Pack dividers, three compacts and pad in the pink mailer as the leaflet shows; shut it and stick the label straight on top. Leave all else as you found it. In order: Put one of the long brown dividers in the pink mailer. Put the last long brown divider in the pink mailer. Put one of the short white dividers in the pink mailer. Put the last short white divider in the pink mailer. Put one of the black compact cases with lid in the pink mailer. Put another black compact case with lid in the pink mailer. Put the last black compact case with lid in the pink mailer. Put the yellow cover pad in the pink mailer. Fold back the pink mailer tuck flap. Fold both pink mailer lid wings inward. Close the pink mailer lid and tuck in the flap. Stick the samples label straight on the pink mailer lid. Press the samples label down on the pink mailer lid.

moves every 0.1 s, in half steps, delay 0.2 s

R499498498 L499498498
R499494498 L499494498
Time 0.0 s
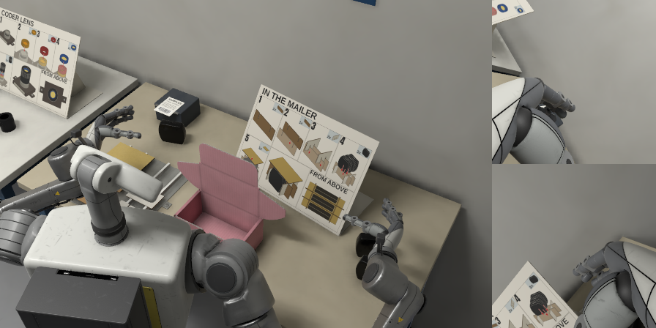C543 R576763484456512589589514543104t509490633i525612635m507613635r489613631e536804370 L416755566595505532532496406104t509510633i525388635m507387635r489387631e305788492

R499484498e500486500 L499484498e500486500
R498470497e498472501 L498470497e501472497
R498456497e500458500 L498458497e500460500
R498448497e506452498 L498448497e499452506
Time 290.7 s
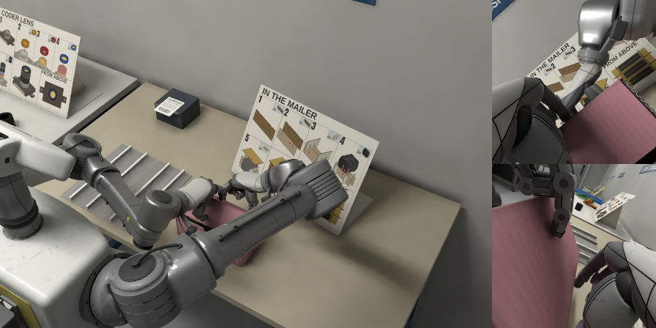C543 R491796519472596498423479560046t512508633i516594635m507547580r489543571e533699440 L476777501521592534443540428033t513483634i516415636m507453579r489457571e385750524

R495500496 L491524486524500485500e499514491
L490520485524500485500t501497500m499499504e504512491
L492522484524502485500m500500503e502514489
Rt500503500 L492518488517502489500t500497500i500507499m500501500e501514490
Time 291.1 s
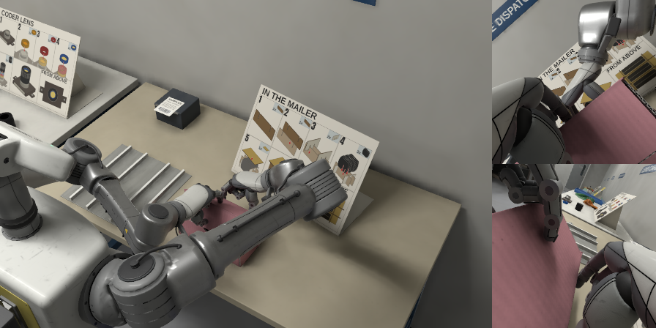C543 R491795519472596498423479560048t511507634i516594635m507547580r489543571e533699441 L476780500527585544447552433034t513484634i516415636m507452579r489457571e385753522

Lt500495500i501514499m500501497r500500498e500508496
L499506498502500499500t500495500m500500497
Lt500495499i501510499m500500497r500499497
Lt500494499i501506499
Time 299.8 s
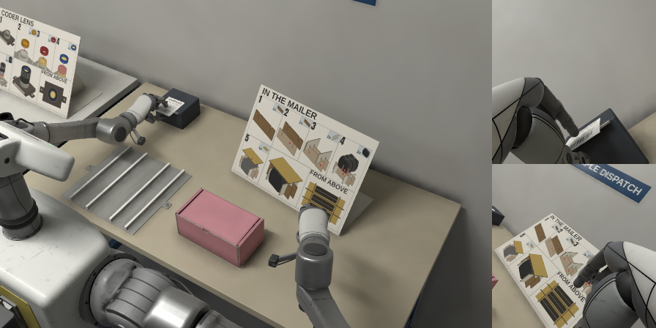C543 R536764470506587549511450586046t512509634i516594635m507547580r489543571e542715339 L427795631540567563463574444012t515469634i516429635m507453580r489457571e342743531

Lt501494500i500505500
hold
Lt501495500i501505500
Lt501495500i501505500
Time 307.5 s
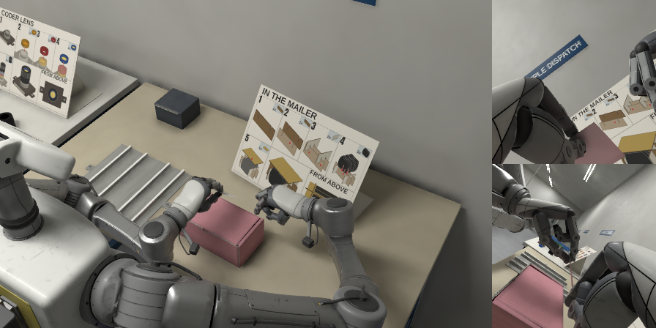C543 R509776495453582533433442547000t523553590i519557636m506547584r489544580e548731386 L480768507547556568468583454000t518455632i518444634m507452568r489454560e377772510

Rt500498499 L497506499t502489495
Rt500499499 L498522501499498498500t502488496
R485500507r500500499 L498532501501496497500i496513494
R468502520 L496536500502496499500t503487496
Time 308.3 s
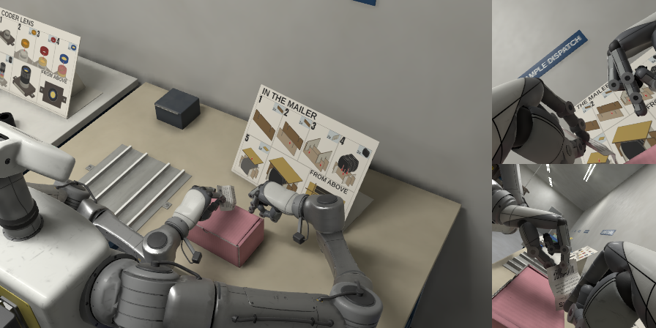C543 R502778500452581533433442547000t523548587i519552635m506547580r489543572e547733390 L480776506545556570470583453000t518454632i525446634m507452568r489454560e376775507

R441508542 L488520484510500494500
R443512541 L489520486510500494500t500492498i500506498
R456520531 L490522488510500494500t500492498i500507498
R473530517 L491522489510500494500t500492497i501508497
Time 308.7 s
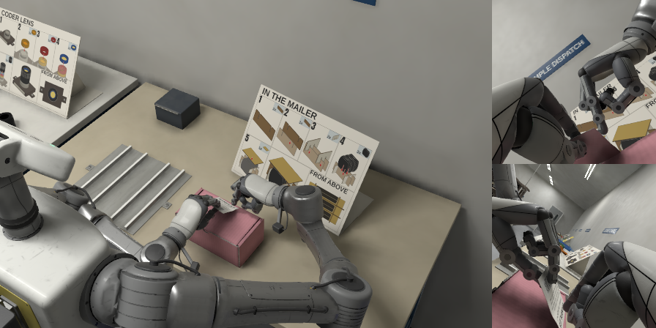C543 R490780509453582532433443547000t523548587i519552635m506547580r489543572e545736400 L477780504546550573473587458000t518456633i519444634m507452568r489454560e375777505

R490536506 L492518491508500495500t500491497
R496532500 Lt500490497i502509497
R497524499 Lt500490497
R499520498 Lt500490496i502510496
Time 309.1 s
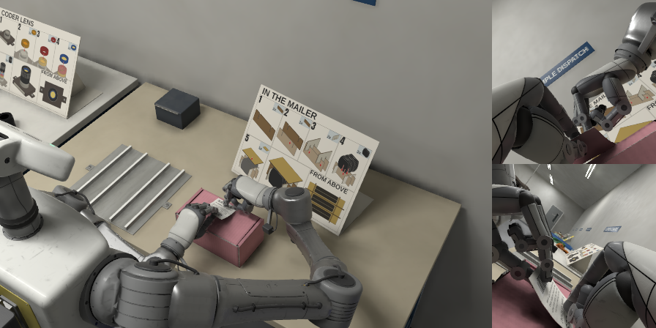C543 R486787513453582532433443547000t523548587i519552635m506547580r489543572e541741405 L476784502548543576477590463000t517456634i518444634m507452568r489454560e374779502

R497514499 L497498499t499489496i501511496
R497512499 Lt500488496
Ri500497499 Lt500485495i502513495
Lt500484494i503514494
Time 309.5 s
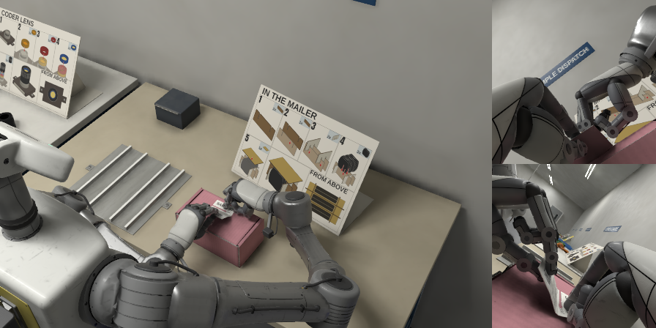C543 R486789513452582533433442547000t523548587i519554635m506547580r489543572e540744405 L476784502548543576477590463000t517456634i518444635m507452568r489454560e373779502

Ri500496499 Lt500483493i502515493
Lt500492497i500508497
Ri501495498 Lt500501500i499500500
Li501499500
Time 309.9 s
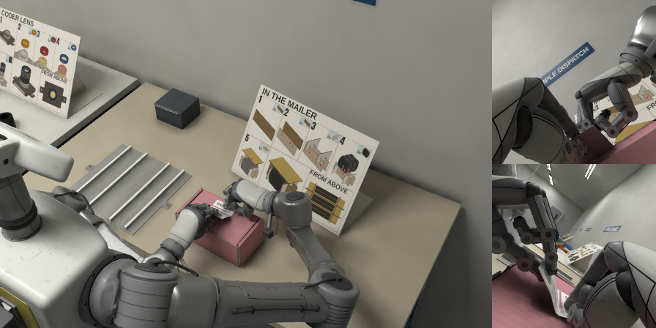C543 R486789513452582533433442547000t523548587i518554635m506547580r489543572e540744405 L476784502548544576477590463000t517456634i518445635m507452568r489454560e373779502

Ri500497499 Lt500501500i500499500
Ri500496499 Lt500501500i500499500
Lt500501500i500498500
Lt499505500i499495500m500500501
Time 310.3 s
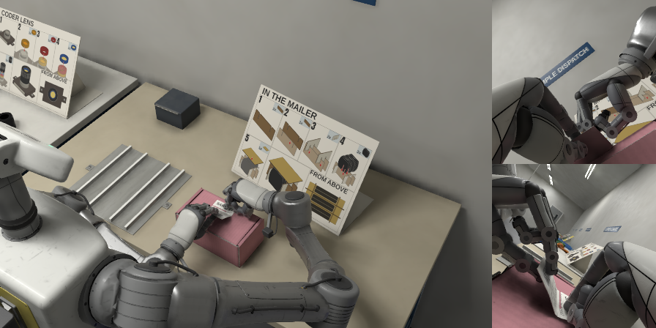C543 R486789513452582533433442547000t523548587i518552635m506547580r489543572e540744405 L476784502548543576477590463000t517458634i518443635m507452568r489454560e374779502

Lt499510500i499491501m500500502r500502505
Lt498510500i498492501m500501507r500501506
Ri501494498 Lt499509500i499494500m500501505r500501506
Lt499506500m500501507r500501506
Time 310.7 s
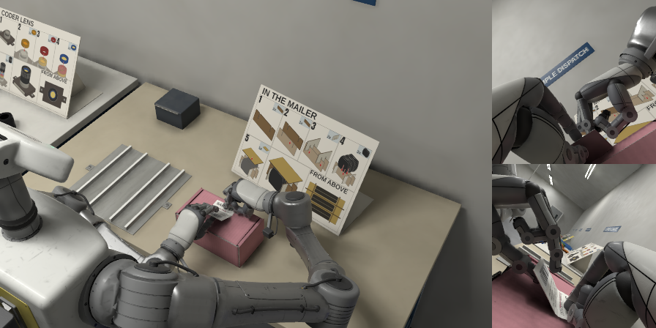C543 R486789513452582533433442547000t523548587i518554635m506547580r489543572e540744405 L476784501548543576477590463004t516464634i518436635m507452569r489455563e374779502

Ri501493498 Lm500500506
Lt500501500r500501503
Ri501493497
Lt500499500m499500501r500500501
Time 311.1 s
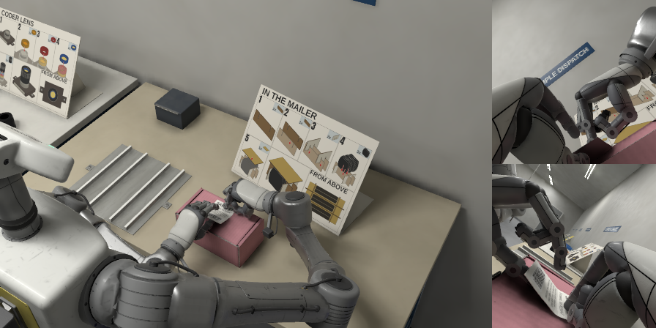C543 R486789513452582533433442547000t523548587i518553635m506547580r489543572e540744405 L476784502548543576477590463012t515471634i517432635m507453578r489456570e374779502

Ri501492497 Lt500498500
hold
Lt500498501
L495498496t500498501
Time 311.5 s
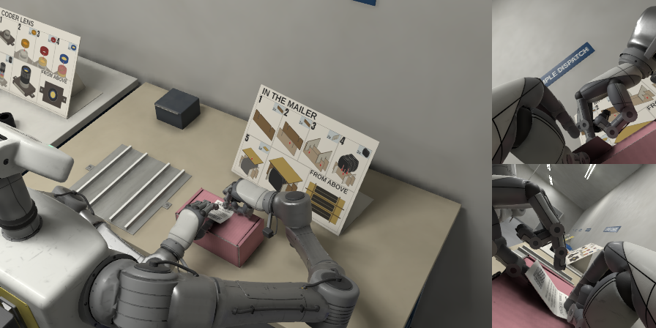C543 R486789513452581533433442547000t523548587i518554635m506547580r489543572e540744405 L476784502548543576477590463011t515469634i517432635m506453580r489457571e374779502

Ri501491497 L492498491
L490498488t500498500
Ri502491497 L488496484e500500500
Ri502491497 L485494481t501497499
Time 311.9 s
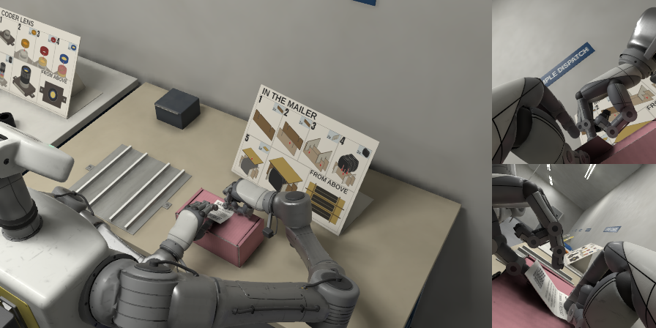C543 R486789513452581533433442547000t523548587i518553635m506547580r489543572e540744405 L476784501548544576477590463010t515469635i517432635m506453580r489457571e373779502

L483494477
L483496477t501496498
L483498477e487516483
Ri500492497 L480496472e479526471
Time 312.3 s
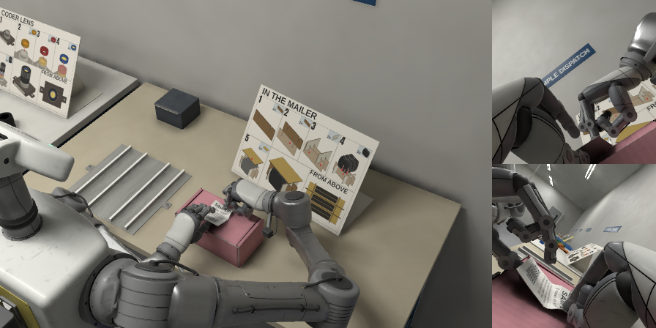C543 R486789513452581533433442547000t523548587i520552635m506547580r489543572e540744405 L474784498548543576477590463010t515468635i517432635m506453580r489457571e373779502

L477496467
L476498466t500501500
L478500469t500502501e482518476
L484500479e484516479
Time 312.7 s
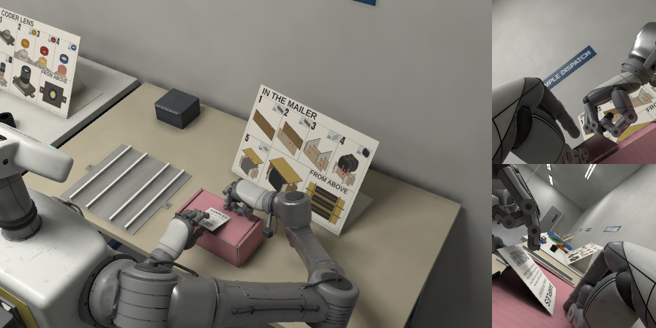C543 R486789513452582533433442547000t523548587i519551634m506547580r489543572e540744405 L470783492548543576477590463006t516464633i517432635m506453580r489457571e370783497

hold
Ri501493497
hold
Ri501494498
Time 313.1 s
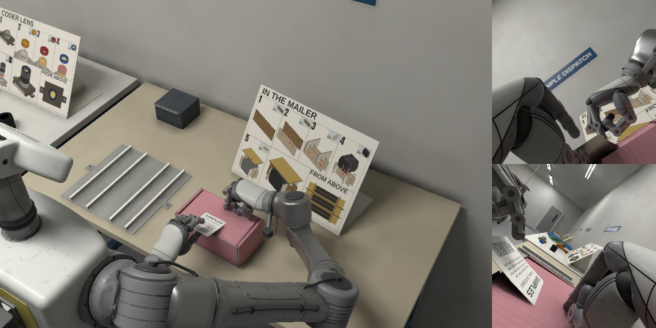C543 R486789513452582533433442547000t523548587i519551634m506547580r489543572e540744406 L467783489548544576477590463008t516466634i517432635m506453580r489457571e367786493

hold
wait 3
R499500498i500495498 L498500501t501496500i500502500
R502488496 L498502501t501495500i500503500
R520476483 L498502501t501495500i500504500
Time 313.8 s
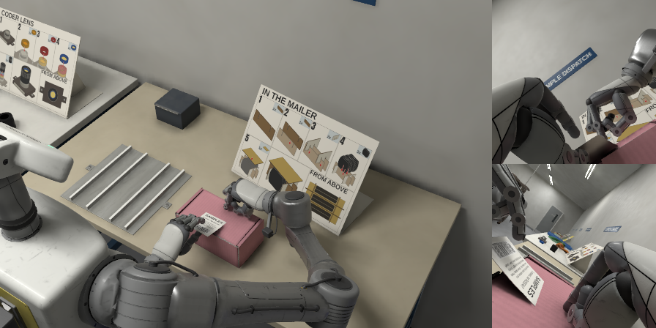C543 R486789513452582533433442547000t522547587i519551634m506547580r489543572e540744406 L467783489548543576477590463008t516466634i517432635m506453580r489457571e367786493

R540468465i500496498 Lt501496500i500504500
R551466453i499503501 L498500497t501496500i500504500
R553468450i499505502 Lt500496500i500504500
R556472450 L497502499t501496500i501504500
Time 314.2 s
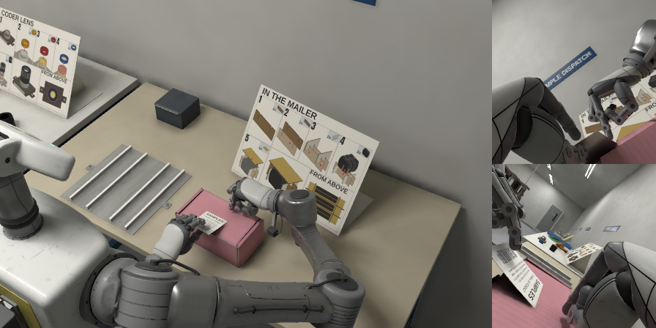C543 R490785510453582533433443547000t522547587i519547633m506547580r489543572e543740401 L468784490548544576477590463000t517461634i517436635m506453580r489457571e367786493

R555474453i500502501 Lt501496500i501504500
R550476459 Li500504500
R541478464500500500500 L497500499t500499500
R522486479 Lt501492497i501507497m500500499r500500499
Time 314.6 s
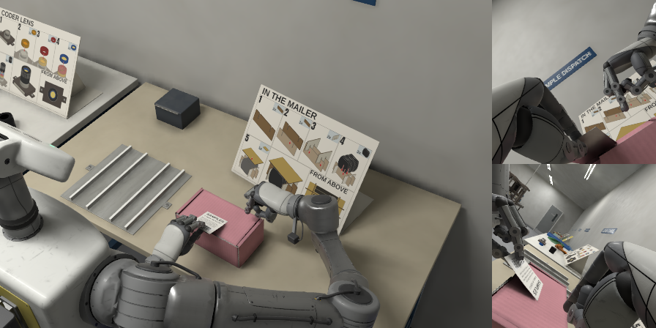C543 R503779499453582533433443547000t522548587i519551634m506547580r489543572e547734391 L468784489548544576477590463000t517456634i518441636m506453580r489457571e367786493

Lt502484493i503515493m501500497r500500497
R497500499 Lt502478491i504520491
Lt502480491m500500497r500500497
L497496499t502480492m500500497r500500497
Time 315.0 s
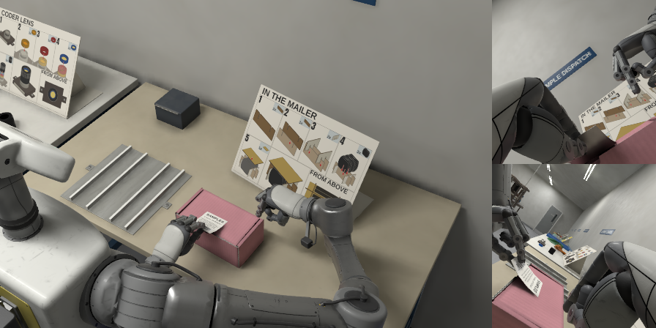C543 R508776495453582533433443547000t522548587i519551634m506547580r489543572e548731386 L468784489548544576477590463000t518455634i518442635m507453578r489456570e367786493

R497498499 L499488503t502480492m500500497r500500497
L504478507t502481492m500500497r500500497
L508472512t502481492m500500497r500499497
L508470516t502481492m500500497r500499497
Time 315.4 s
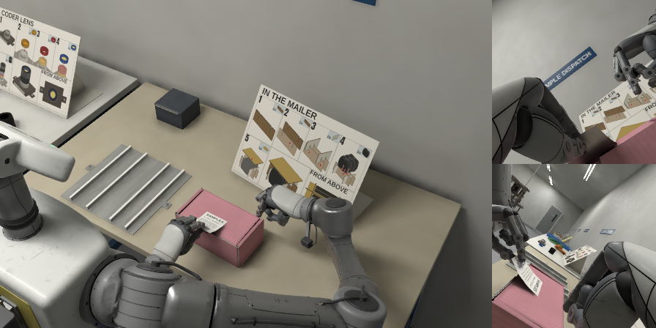C543 R509776495453582533433443547000t522548587i519551634m506547580r489543572e548731386 L468784489548544576477590463000t518454634i518443635m507453574r489456566e367786493

L511472521t502481492m500500497r500499497
L513474525t501481492m500500497r500499498
L518480529500502500500t501481492m500499497e513480525
L521490534t501481492r500498499
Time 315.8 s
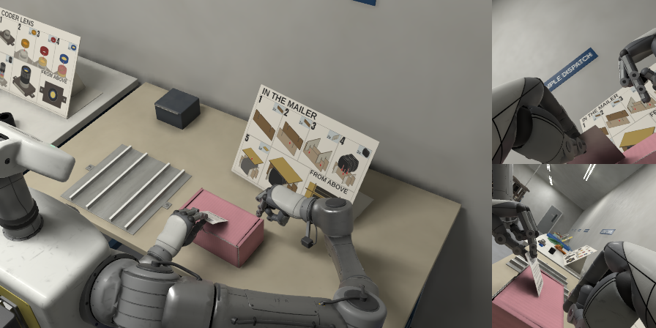C543 R509776495453582533433443547000t522548587i519551634m506547580r489543572e548731386 L470778493548544576477590463000t518454634i518443635m507453571r489455562e369784496

L523498535499504498500t501481492
L519502530t501481492
L512506519t501481492
L504510507502502499500t501481492
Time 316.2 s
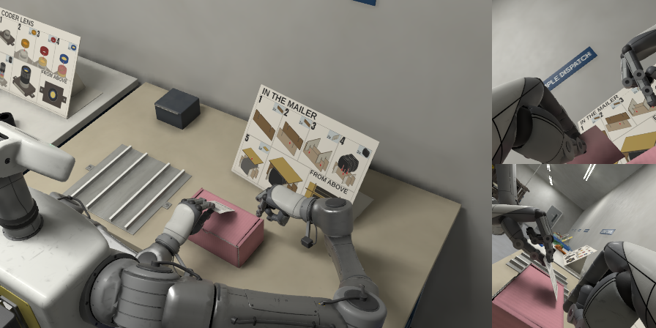C543 R509777495453582533433443547000t522548587i519551634m506547580r489543572e548731386 L475776500549544575476590463000t518454634i518443635m507452568r489453560e371781500

L495516496t501481492
L489518490t501481492
L488520489t501481492
L488520489t501481492e498504497
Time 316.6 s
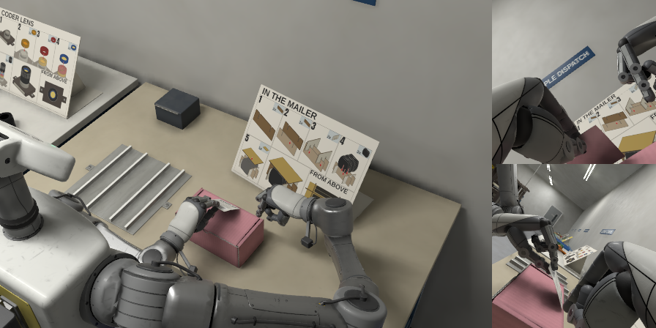C543 R509776495453582533433443547000t522548587i519551634m506547580r489543572e548731386 L477778502551543575476590464000t518454634i518443635m507452568r489453560e370781500

L491518489t501481492
L493516493t501481492
Lt501481492
L496502498t501481492
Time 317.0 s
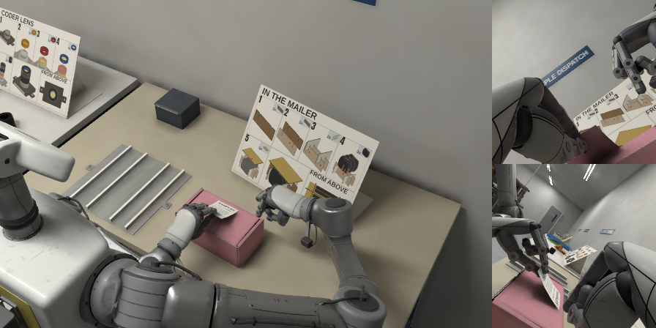C543 R509777495453582533433443547000t522548587i519551634m506547580r489543572e548731386 L475782500551543575476590464000t518454634i518443635m507452568r489453560e369782499

Lt501481492
L497500499t501481492
Lt501481492
Lt501481492
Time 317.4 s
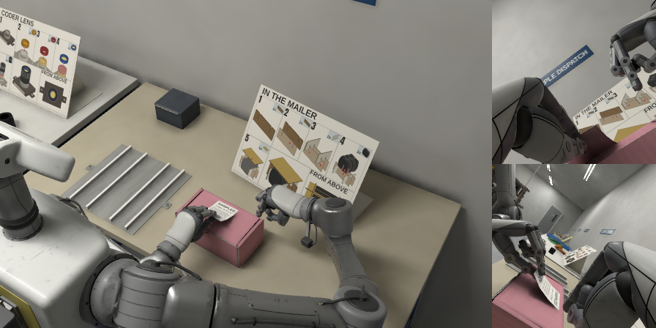C543 R509776495453582533433443547000t522548587i519551634m506547580r489543572e548731386 L475784499551543575476590464000t518454634i518443635m507452568r489453560e369783499

Lt501481492i504519491
L496498498t501481492
Lt501481492
Lt501481492
Lt501481492
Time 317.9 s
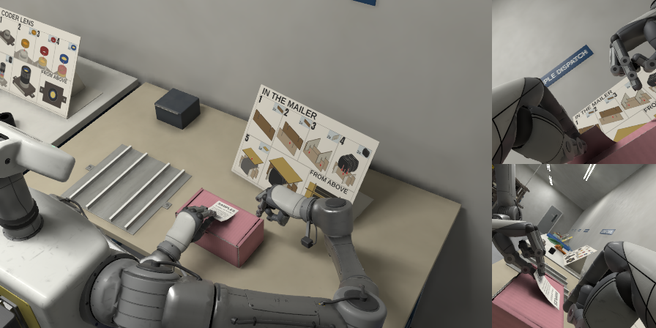C543 R509776495453582533433443547000t522548587i519551634m506547580r489543572e548731386 L475784499551543575476590464000t518454634i518443635m507452568r489453560e369783499

Lt501481492
R487500506 Lt501481492
R471504521 Lt501481492
R455508533 Lt501481492
R447508543 Lt500481492
R442508544 Lt500481492
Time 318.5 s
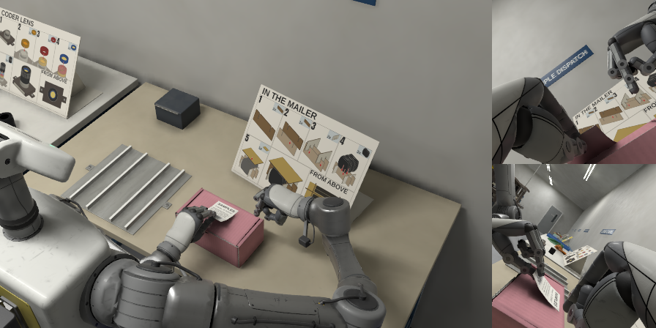C543 R506777497453582533433443547000t522548587i519551634m506547580r489543572e548732388 L475784499551543575476590464000t518454634i518443635m507452568r489453560e369783498

R442510544 Lt500481492
R444510543 L497498499t500481492
R444510543 Lt500481492
R453518534 Lt500481492
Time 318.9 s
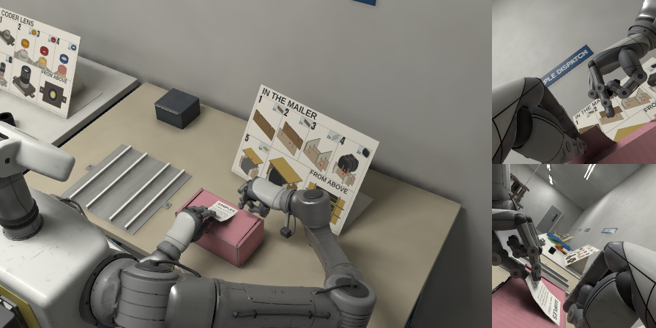C543 R495780506453582533433443547000t523548587i519551634m506547580r489543572e545736397 L475784499551543575476590464000t518454634i518443635m507452568r489453560e369783498

R471528521 Lt500481492
R486532509 Lt500481492
R493528500 Lt500481492
R497520499 Lt500481492
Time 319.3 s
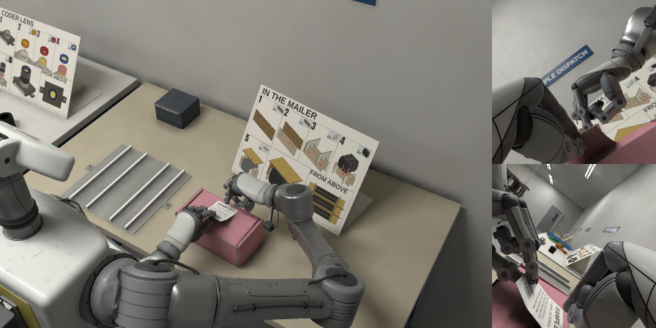C543 R486784513453582533433443547000t523548587i519551634m506547580r489543572e542740405 L475784499551543575476590464000t518454634i518443635m507452568r489453560e369783498

R497514499 Lt500481492
R497510499 Lt500481492
R497512499i499500500 Lt500481492
R497514499 Lt500481492
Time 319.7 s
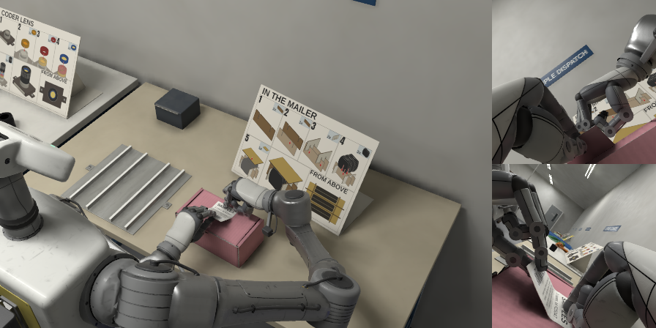C543 R486789513453582533433442547000t523548587i519552635m506547580r489543572e540743406 L475784499551543575476590464000t518454634i518443635m507452568r489453560e369783498

Lt500481492
Lt500481492
Ri500497499 Lt500481492
Lt500481492
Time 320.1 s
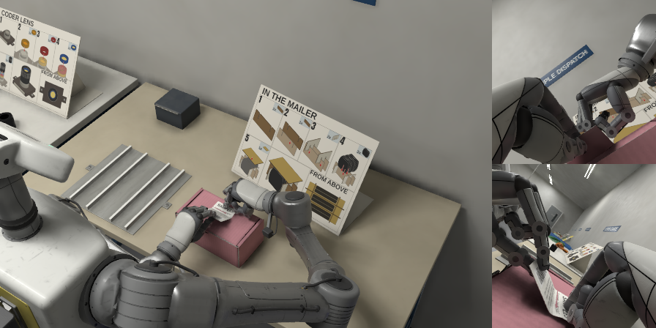C543 R486789513453582533433442547000t523548587i518554635m506547580r489543572e540744405 L475784499551543575476590464000t518454634i518443635m507452568r489453560e369782499

Lt500490496i502510496
Ri500496499 Lt500501500i500501500
Li500499500
hold
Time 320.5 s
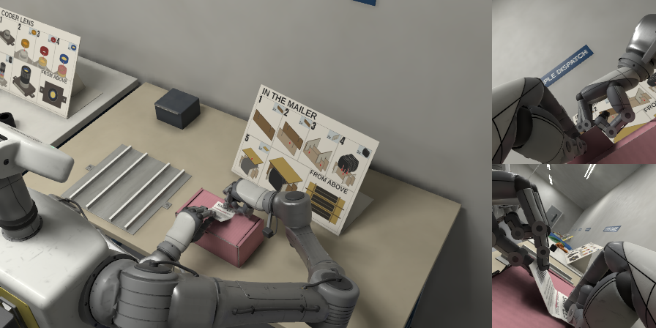C543 R486789513453582533433442547000t523548587i518553635m506547580r489543572e540744405 L475784499551543575476590464000t518454634i518443635m507452568r489453560e369783499

Lt500500499i500499500
Lt500501500i500498500
Ri500496499 Lt499504500i499495500m500500501
Lt498510500i498491500m500500502r500502505
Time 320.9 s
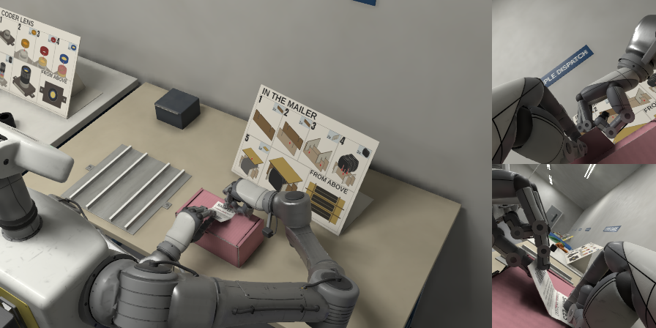C543 R486789513453582533433442547000t523548587i518552635m506547580r489543572e540744406 L475784499551543575476590464000t517457634i518442635m507452568r489453560e369783499

Lt498511499m500501507
Ri501495498 Lt498510499m500501505r500501506
Lm500501507r500501506
Ri501494498 Li500499500m500500506
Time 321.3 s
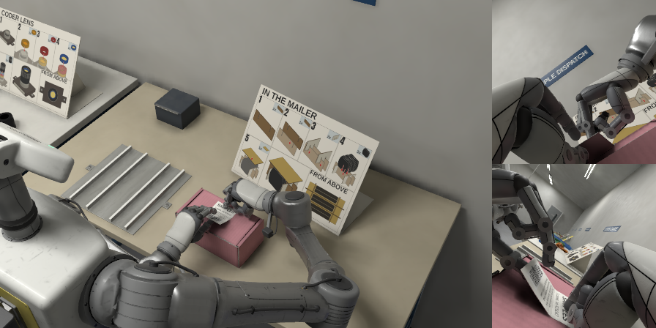C543 R486789513453582533433442547000t523548587i518553635m506547580r489543572e540744406 L475784499551543575476590464006t516466634i517434635m507452571r489455564e369783498

Lr500501503
Ri501494498 Lt500499501
Ri501494498 Lt500498501
Lr500500501
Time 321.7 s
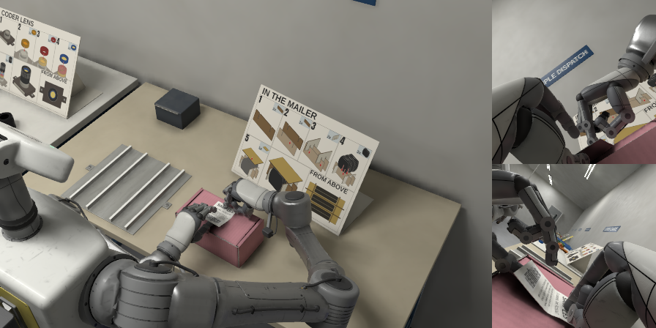C543 R486789513452581533433442547000t523548587i518553635m506547580r489543572e540744406 L475784499551543575476590464012t515471633i517432635m507453579r489456570e369783499

Ri501493498 Lt501498500m499500501
Lt501498500
L496498498
L494498494t501498500
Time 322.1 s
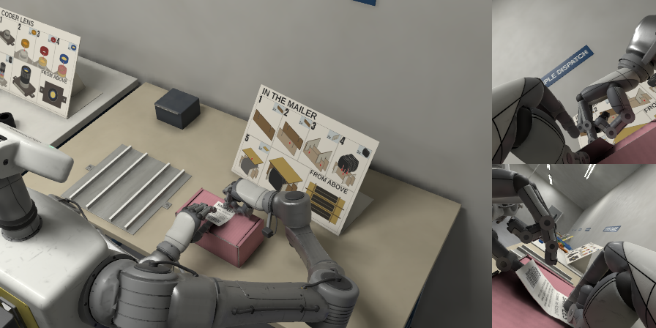C543 R486789513453582533433442547000t523548587i518553635m506547580r489543572e540744406 L475784499551543575476590464010t515469634i517432635m507453580r489456571e369783499

L493496493
Ri501493497 L491496489
Ri501492497 L490496488t501497500
L489496486
